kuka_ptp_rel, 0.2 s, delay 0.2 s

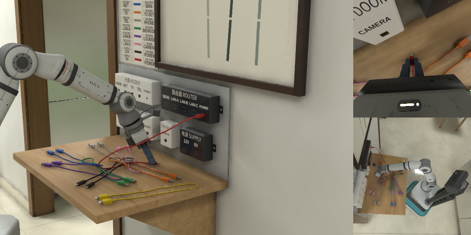R joints -38 24 97 -15 36 32, 570 359 19, 40 12 -91, 29 -96 0, 11. Torso joints 264. Base. Camera 754 -1305 564, -6 97 -23, 100 6 0

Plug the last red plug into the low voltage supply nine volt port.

PTP_REL {A1 0.09, A2 -0.52, A3 -0.36, A4 0.35, A5 0.81, A6 -0.49}
GRIP(0.2)
